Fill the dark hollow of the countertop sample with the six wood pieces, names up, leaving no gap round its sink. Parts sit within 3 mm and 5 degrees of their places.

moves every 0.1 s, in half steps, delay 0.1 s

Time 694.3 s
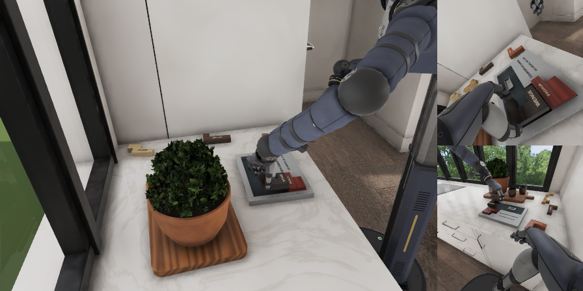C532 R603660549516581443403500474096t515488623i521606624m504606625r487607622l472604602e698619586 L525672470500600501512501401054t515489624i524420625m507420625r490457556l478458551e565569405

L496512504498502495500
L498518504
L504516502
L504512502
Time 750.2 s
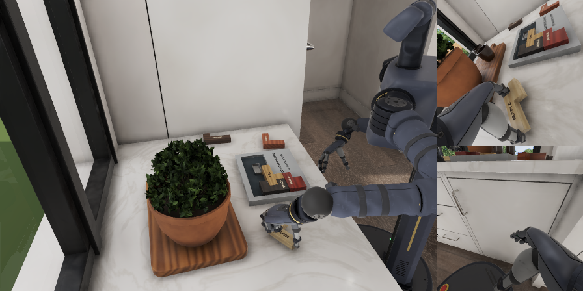C532 R618733559507581441401500489096t515488623i521606624m504606625r487607622l472604602e717692582 L531682418500600500567500426084t515502625i524404626m506404625r490457556l478458551e623625391

Lt501471500i499514501
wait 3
Lt501473500m500514499
Lt500486501i499507501m500507500
Lt500499500i500500501m500500501
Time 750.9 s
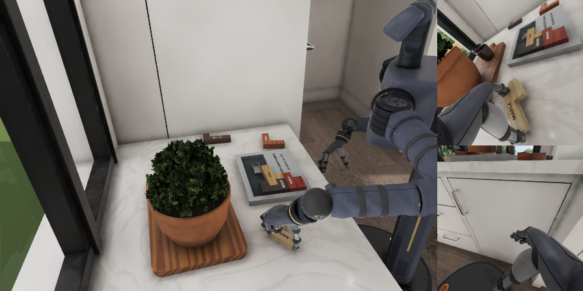C532 R618733560507581441401500489096t515488623i521606624m504606625r487607622l472604602e717692582 L531682418500600500567500426084t515503625i524404626m506404625r490457556l478458551e623625391

L500498500t500501500i500498500m500498500
Lt500502500i500498500m500498500
Lt500503501i500497500m500497500
Lt500507499i500494499m500492500r500501502l500501501
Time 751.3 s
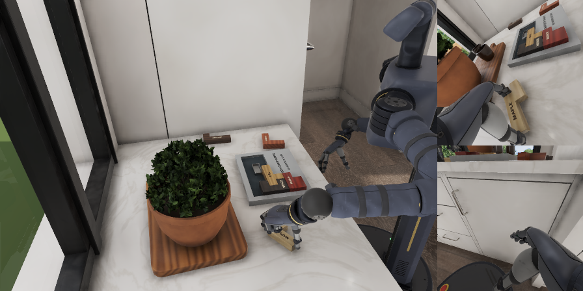C532 R618733559507581441401500489096t515488623i521606624m504606625r487607622l472604602e717692582 L531682417500600500567500426091t515506624i524400626m506401625r490457556l478458551e623625391

Li500494499r500502506l501502505
Lr500502506l500501504
Lr500503504l501502504
L500494500r500500504l500501504
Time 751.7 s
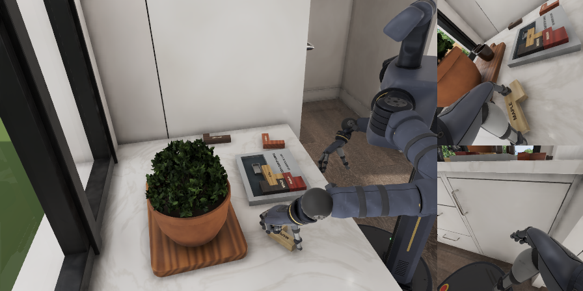C532 R618733560507581441401500489096t515488623i521606624m504606625r487607622l472604602e717692582 L531682417500600500567500426096t515512623i524396625m506394625r490460562l478460555e623625391

L500488500l501501504
L502478501r500499503
L502468501
L500468500
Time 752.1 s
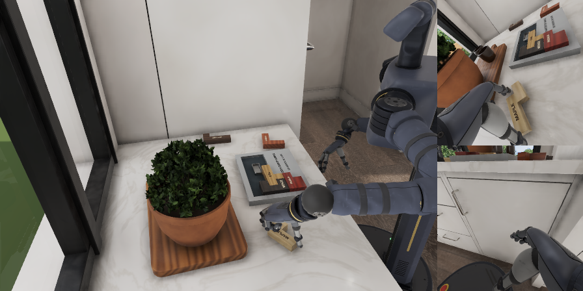C532 R618733559507581441401500489096t515488623i521606624m504606625r487607622l472604602e717692582 L531679418500600500567500426096t515512623i524396625m506394625r490460565l479461559e623625391

L500476500
L500486500
L500494500
hold
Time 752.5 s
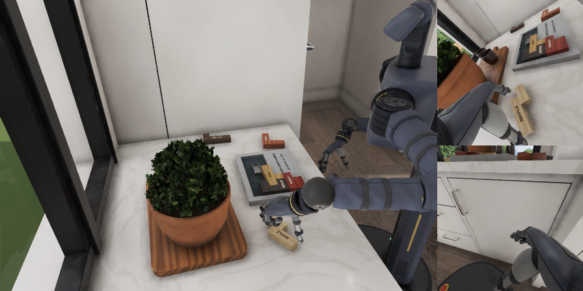C532 R618733560507581441401500489096t515488623i521606624m504606625r487607622l472604602e717692582 L531674417500600500567500426096t515512623i524396625m506394625r490460565l479461559e623624391

hold
L500508500
L500518500500502500500
L498526499
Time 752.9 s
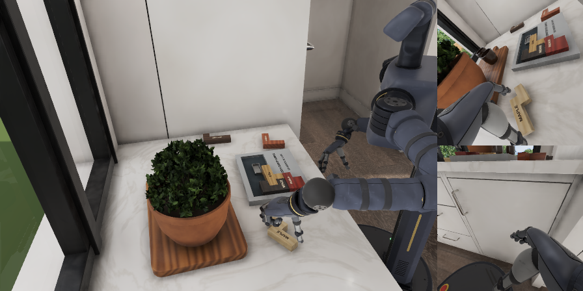C532 R618733560507581441401500489096t515488623i521606624m504606625r487607622l472604602e717692582 L531676417500600500566500425096t515512623i524396625m506394625r490460565l479461559e623624391

L498530499
L499528502
L499522502
L502512501
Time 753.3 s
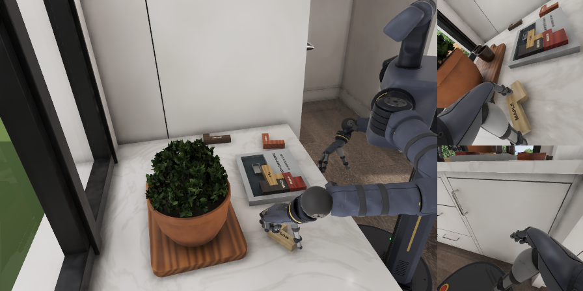C532 R618733559507581441401500489096t515488623i521606624m504606625r487607622l472604602e717692582 L531682417500600500566500425096t515512623i524396625m506394625r490460565l479461559e622625391

hold
L500500500
hold
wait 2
Lt500492501i500508500m500508500
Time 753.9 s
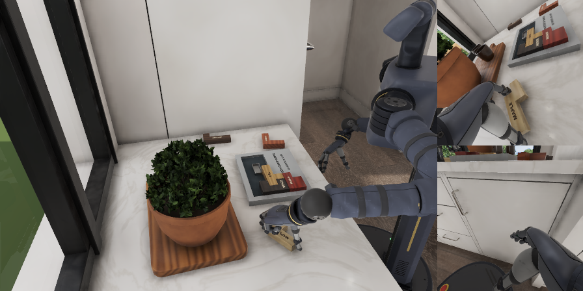C532 R618733560507581441401500489096t515488623i521606624m504606625r487607622l472604602e717692582 L531682417500600500566500425096t515512623i524396625m506394625r490460565l479461559e622625391

Lt500489501i500510500m500512500
Lt500493501i500505500
Lt499500500i500498500
Lt500486502i499507501m500504500r500500499
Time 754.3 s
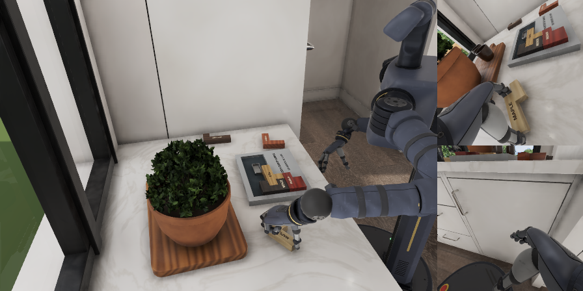C532 R618733559507581441401500489096t515488623i521606624m504606625r487607622l472604602e717692582 L531682417500600500566500425087t515505624i524403625m506403625r490460565l479461559e622625391

Lt501472501i499514501m500510500r500500497l500500498
Lt502463499i499518501m500515499
Lt502466499r500500497l501500497
Lt501469499r500500497
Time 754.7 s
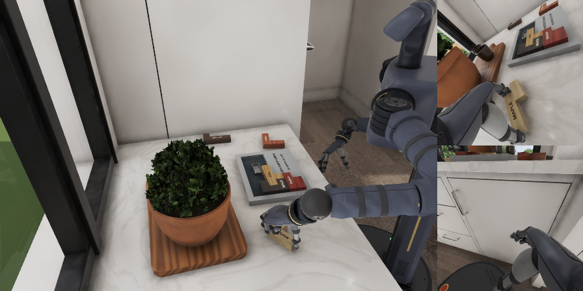C532 R618733559507581441401500489096t515488623i521606624m504606625r487607622l472604602e717692582 L531682417500600500566500425083t515502625i524404625m506403625r490460563l479461557e622625391

Lt501472500i499516501l501499497
Lt501473500i499515501m500514499r500500497
Lt501475501i499514501m500513500l500500498
Lm499512500r500499497l500500498
L500494500t501476501i499513501
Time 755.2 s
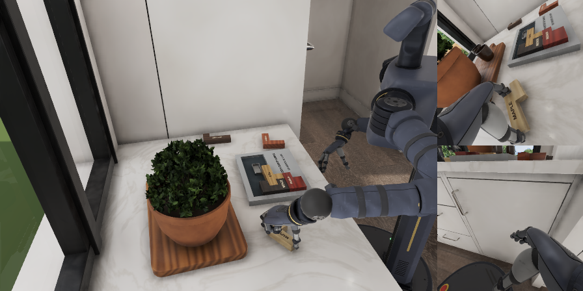C532 R618733559507581441401500489096t515488623i521606624m504606625r487607622l472604602e717692582 L531682417500600500566500425084t515503625i524404625m506404625r491459559l479461553e622625391

L500482500m500511500l500499499
L500462504499502502500r499499499l500499499
L501442512r499499499
L500430536500506500500
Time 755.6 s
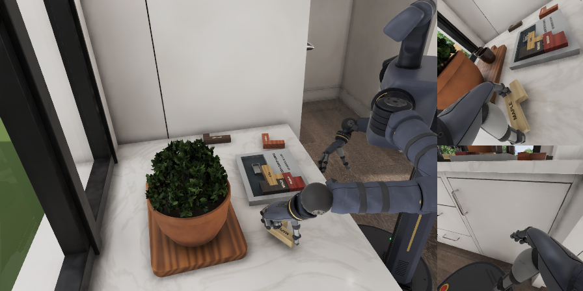C532 R618733559507581441401501489096t515488623i521606624m504606625r487607622l472604602e717692582 L531677418500600500566500425084t515503625i524404625m506404625r490458557l479460552e623624391

L498434571501512498500r500499499l500499499e479494498
L496450598501518498500e464500500
L496470612500522500500
L495484618500522500500
